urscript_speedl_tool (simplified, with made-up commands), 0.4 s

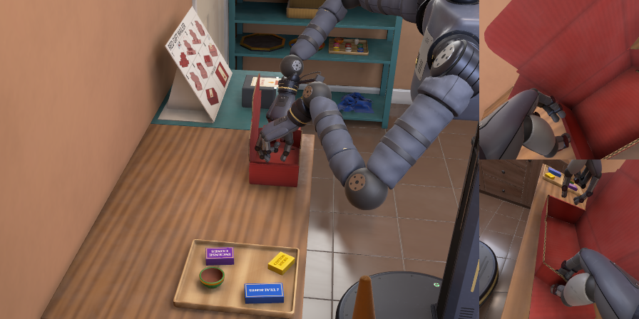R 153 936 1703, 16 99 -3, -51 5 -86, 0, tips 16 41 124, 22 53 125, 6 51 125, -10 43 56, -22 42 51. L 99 869 1478, 1 100 0, 99 -1 -14, 27, tips 15 -26 124, 23 -67 126, 6 -67 125, -10 -41 66, -21 -39 59. Base. Camera 1763, 0 51 86, 100 0 0

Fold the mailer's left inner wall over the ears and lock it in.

right: speedl(in_tool([0.000, 0.000, 0.000, 0.00, 0.00, 0.00]), a=5)
right: rq_move(255)
right: set_thumb([0.000, 0.000, 0.000])
right: set_index([0.000, 0.000, 0.000])
right: set_middle([0.000, 0.000, 0.000])
right: set_ring([0.000, 0.000, 0.000])
right: set_little([0.000, 0.000, 0.000])
left: speedl(in_tool([0.000, -0.001, 0.048, 0.00, 0.00, 0.00]), a=5)
left: rq_move(185)
left: set_thumb([0.000, 0.000, 0.000])
left: set_index([0.000, 0.000, 0.000])
left: set_middle([0.000, 0.000, 0.000])
left: set_ring([0.000, 0.000, 0.000])
left: set_little([0.000, 0.000, 0.000])
set_base([0.000, 0.000, 0.000])
